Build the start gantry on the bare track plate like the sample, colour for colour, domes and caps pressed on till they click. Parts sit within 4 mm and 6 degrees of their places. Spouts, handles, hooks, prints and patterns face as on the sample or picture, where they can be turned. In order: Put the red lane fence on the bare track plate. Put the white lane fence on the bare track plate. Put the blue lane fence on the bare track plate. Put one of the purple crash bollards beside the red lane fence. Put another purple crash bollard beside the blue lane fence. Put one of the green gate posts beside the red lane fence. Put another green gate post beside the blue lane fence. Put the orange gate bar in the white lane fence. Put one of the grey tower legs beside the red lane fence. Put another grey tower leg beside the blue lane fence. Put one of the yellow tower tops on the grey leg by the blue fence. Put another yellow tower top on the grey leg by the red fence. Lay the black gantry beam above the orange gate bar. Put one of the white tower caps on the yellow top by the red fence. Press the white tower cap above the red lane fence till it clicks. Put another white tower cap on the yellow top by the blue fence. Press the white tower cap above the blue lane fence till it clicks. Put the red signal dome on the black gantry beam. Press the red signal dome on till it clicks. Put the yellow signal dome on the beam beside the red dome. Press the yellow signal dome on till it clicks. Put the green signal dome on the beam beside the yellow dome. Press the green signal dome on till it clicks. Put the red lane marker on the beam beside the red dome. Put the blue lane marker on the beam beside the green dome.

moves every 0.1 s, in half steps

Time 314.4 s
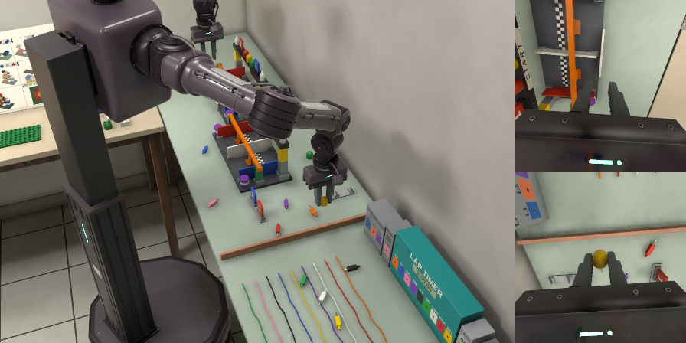C540 R538768535500600500406500467022e503659482 L448751710500600500405500468025e384648689

R466440580
R463446581
R463450583
R462454585e537492554
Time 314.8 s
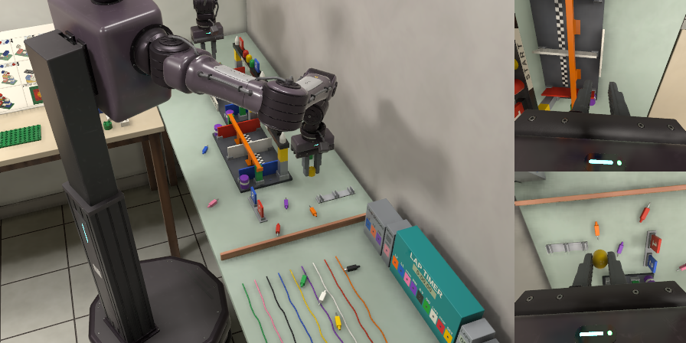C540 R530756554500600500406500467022e507658488 L448751710500600500405500468025e384648689

R462456587e539488563
R462460587
R460462586
R459464588
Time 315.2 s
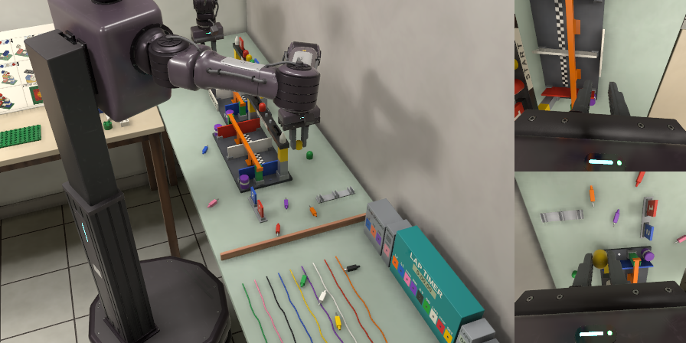C540 R522748573500600500406500467022e515656502 L448751710500600500405500468025e384648689

R459466590e531474591 Le504502499
R459470590e524454600
R461472591e515446606
R461476591e506452605
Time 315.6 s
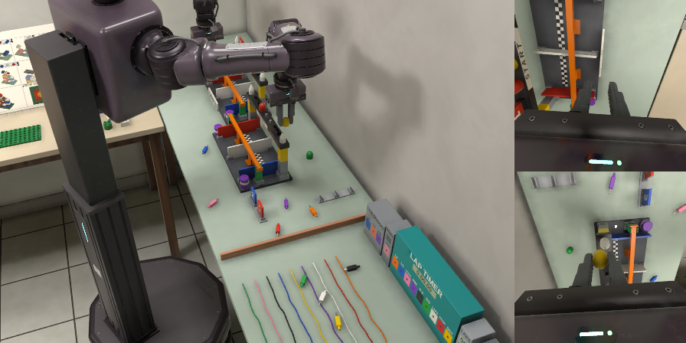C540 R513741594500600500406500467022e520648522 L448751710500600500405500468025e384649689

R461478591e498464605
R461484589e494484598
R462488585e486494596
R464496577
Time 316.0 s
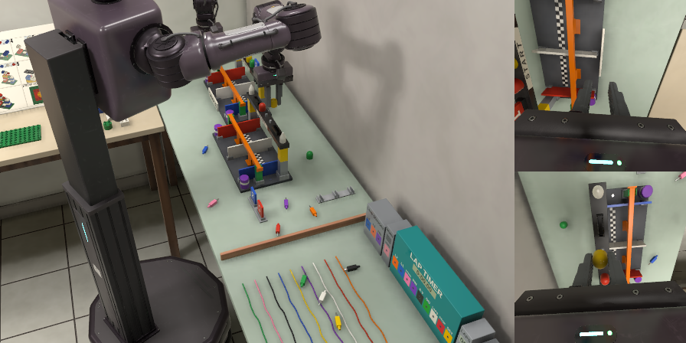C540 R505738614500600500406500467022e518642544 L448752710500600500405500468025e384648689

R469504566
R476512551
R484518537
R491522518
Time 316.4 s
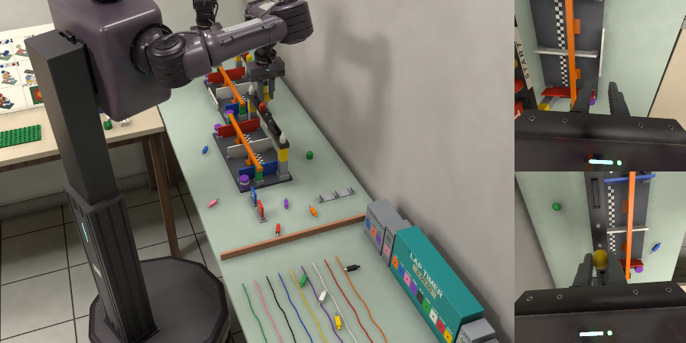C540 R500742625500600500406500467022e515645557 L448751710500600500405500468025e384648689

R496520505
R501512498
R501504496
hold
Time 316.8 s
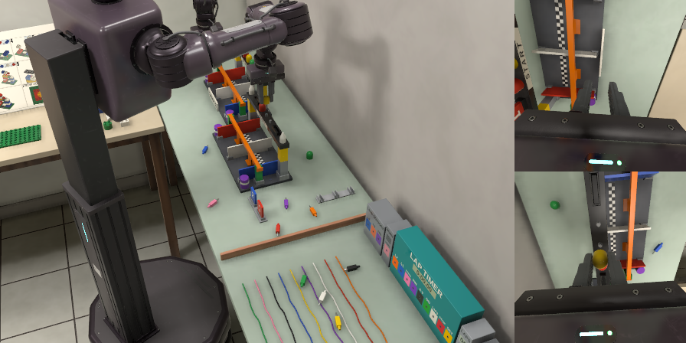C540 R500744626500600500406500467022e515647559 L448751710500600500405500468025e384648689

R499498498
hold
hold
R499498496
hold
hold
R501500496
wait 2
R499526496
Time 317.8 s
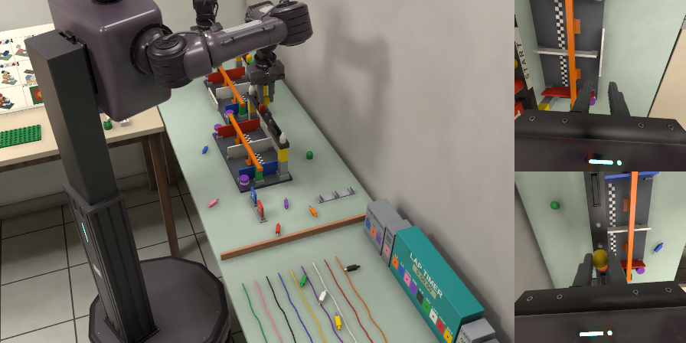C540 R500744626500600500406500467022e515647559 L448751710500600500405500468025e384648689

R499552496
R499546496
R501528498
R501516498
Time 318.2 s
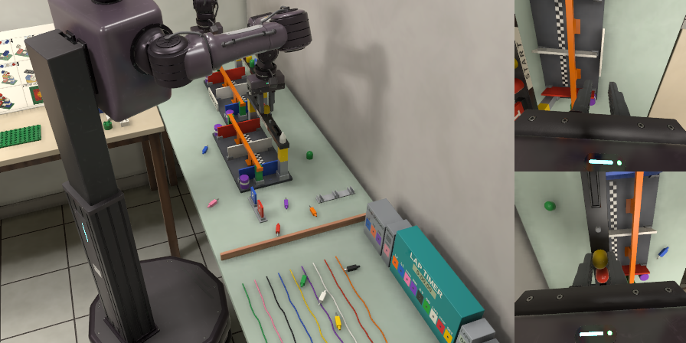C540 R500754626500600500406500467022e514652560 L448751710500600500405500468025e384648689

R497512497
R497512497
R499514498
R499514496e495502509
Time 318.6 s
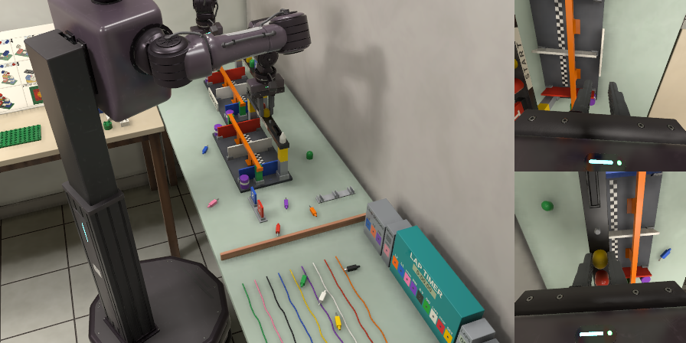C540 R500757626500600500406500467022e514654561 L448751710500600500405500468025e384648689

R499510496e498502508
R499512496
hold
hold
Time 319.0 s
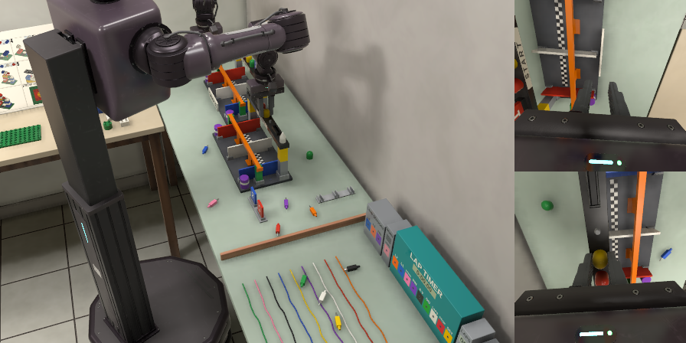C540 R500757626500600500406500467022e514653561 L447751710500600500405500468025e384648689

hold
R499506496500500500510
R499500496500500500509
R499498496
hold
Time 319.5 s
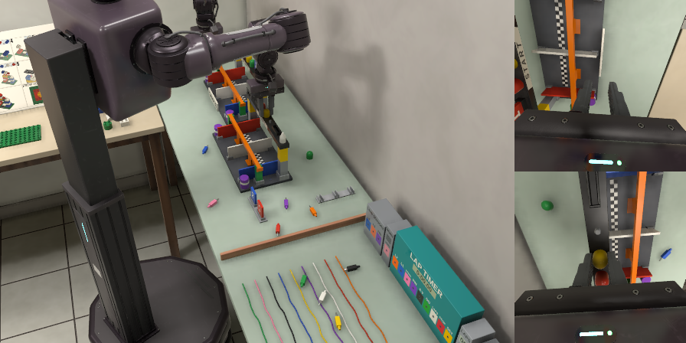C540 R500757626500600500406500467022e514653561 L448752710500600500405500468025e384648689

hold
R499494496
R499484496
R501474496
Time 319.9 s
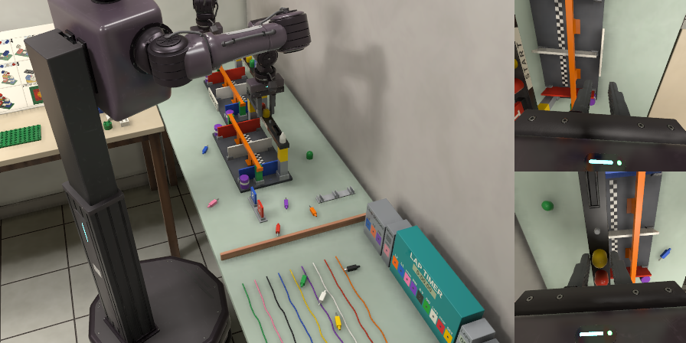C540 R499756626500600500406500467031e514653561 L448751710500600500405500468025e384648689

R501470496
R501472498
R499482498
hold
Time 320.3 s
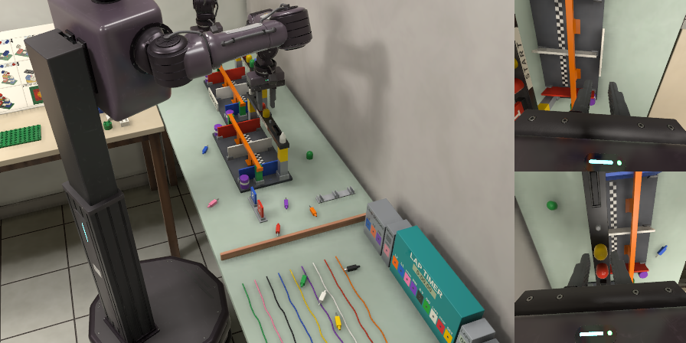C540 R500750625500600500406500467031e515650559 L448751710500600500405500468025e384648689

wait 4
R501500496
hold
hold
hold
R499498498500500500469
hold
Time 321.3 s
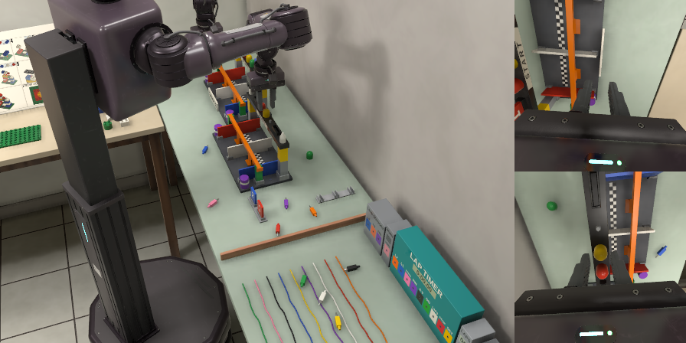C540 R500750625500600500406500467030e515650559 L448751710500600500405500468025e384648689

hold
R499500498
hold
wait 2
R499500496
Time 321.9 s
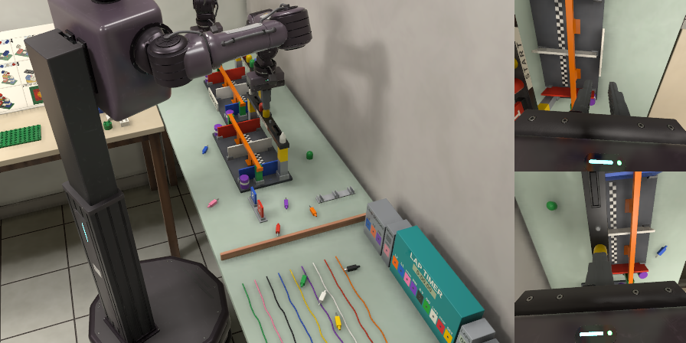C540 R500750625500600500406500467000e515650560 L448751710500600500405500468025e384648689

R499502496
R499504498
R501506498
R499510496
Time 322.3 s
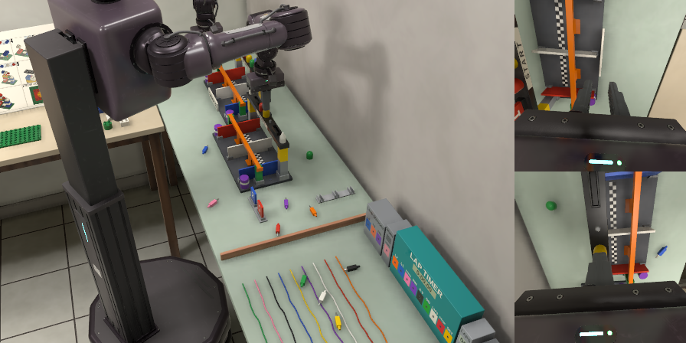C540 R500751625500600500406500467000e515651560 L448751710500600500405500468025e384648689

R500516494
R500520492
R500526492
R500530492
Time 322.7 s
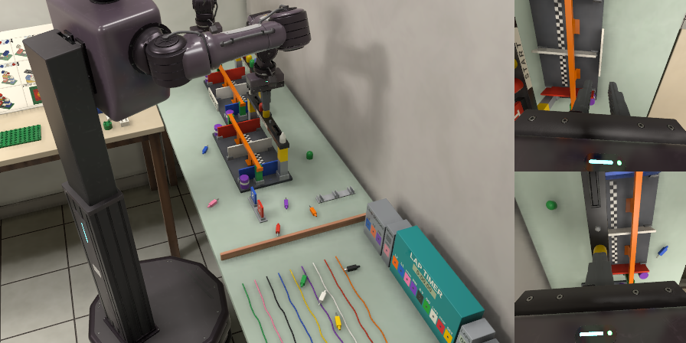C540 R500752625501600501406501467000e515651560 L447751710500600500405500468025e384648689

R500532492
R498534491
R498536491
hold
